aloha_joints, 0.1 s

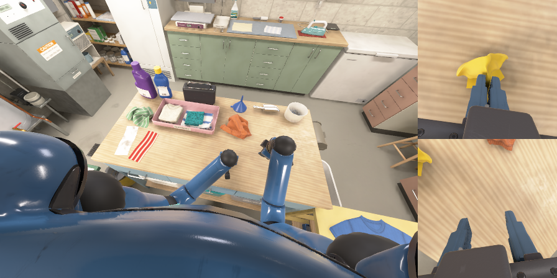R joints -3 1 126 -1 -103 -60, 489 -200 201, 41 0 -91, 81 -47 36, 50. L joints -40 1 105 -14 -86 34, 450 -24 95, 42 -3 -91, -7 -100 0, 7. Torso joints 839. Base. Camera 98 14 850, 52 11 -85, 21 -98 0
[-0.701, 0.025, 1.839, -0.251, -1.502, 0.601, 0.08, -0.049, 0.018, 2.208, -0.023, -1.804, -1.046, 0.53, 0.839, 0.000, 0.000, 0.000]

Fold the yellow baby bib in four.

[-0.681, 0.047, 1.791, -0.242, -1.479, 0.593, 0.06, -0.049, 0.018, 2.207, -0.023, -1.804, -1.047, 0.53, 0.839, 0.000, 0.000, 0.000]
